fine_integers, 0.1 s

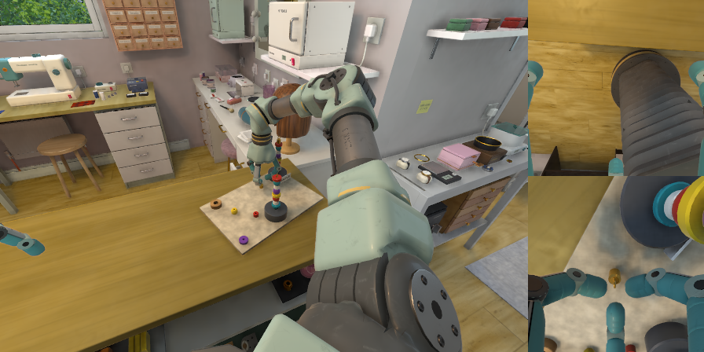R 440 -620 41, 0 0 -100, -97 22 0, 20, tips 0 -18 132, 16 9 132, -16 9 132. L 452 8 263, 0 0 -100, 0 -100 0, 142, tips 0 82 147, 71 -41 147, -71 -41 147. Head -57 36. Camera 74 -76 535, 44 -68 -59, -83 -55 0
44045,-62023,4099,19560,-24577,-23,2043,0,-1801,13240,1590,898,13223,-1610,887,13210,45222,775,26252,-31398,-4,34,14210,0,8201,14657,7110,-4104,14652,-7110,-4102,14653,-9881,6244

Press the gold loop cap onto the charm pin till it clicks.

44086,-61984,1882,19562,-24582,-12,2038,0,-1803,13241,1640,914,13236,-1619,939,13224,45214,753,26252,-31399,-2,39,14210,0,8202,14656,7110,-4104,14652,-7110,-4102,14653,-9872,6245
